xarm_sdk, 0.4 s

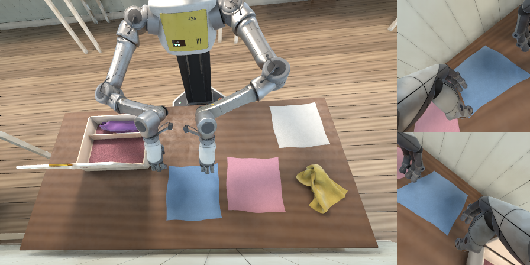R 705 -133 124, -13 0 -99, 99 0 -13, 46, tips 13 20 134, 25 82 135, 7 82 136, -12 83 131. L 722 66 117, -12 0 -99, -99 1 12, 45, tips 14 -20 134, 25 -82 136, 7 -82 135, -11 -82 131. Base. Camera 1006 108 999, -44 -7 -89, 1 100 -9
right.set_servo_cartesian([705.2, -132.7, 123.8, -172.4, -0.1, 89.9])
right.set_gripper_position(381)
right.move_thumb(13.5, 19.7, 134.1)
right.move_index(24.9, 82.3, 135.4)
right.move_middle(6.7, 82.4, 135.6)
right.move_ring(-11.6, 82.8, 131.4)
left.set_servo_cartesian([722.3, 66.3, 116.9, 173.2, 0.0, -90.6])
left.set_gripper_position(373)
left.move_thumb(13.6, -20.2, 134.2)
left.move_index(25.1, -81.9, 135.6)
left.move_middle(6.6, -81.8, 135.3)
left.move_ring(-11.4, -82.2, 131.5)
base.move(0.0, 0.0, 0.0)

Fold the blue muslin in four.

right.set_servo_cartesian([760.4, -114.3, 105.1, -176.1, -0.1, 90.0])
right.set_gripper_position(421)
right.move_thumb(13.5, 17.7, 134.1)
right.move_index(24.9, 85.3, 135.4)
right.move_middle(6.8, 85.4, 135.6)
right.move_ring(-11.7, 85.8, 131.4)
left.set_servo_cartesian([770.1, 81.8, 100.2, 176.1, 0.0, -90.1])
left.set_gripper_position(412)
left.move_thumb(13.4, -17.3, 134.2)
left.move_index(25.1, -84.9, 135.6)
left.move_middle(6.6, -83.8, 135.4)
left.move_ring(-11.4, -85.2, 131.4)
base.move(0.1, 0.2, 0.0)
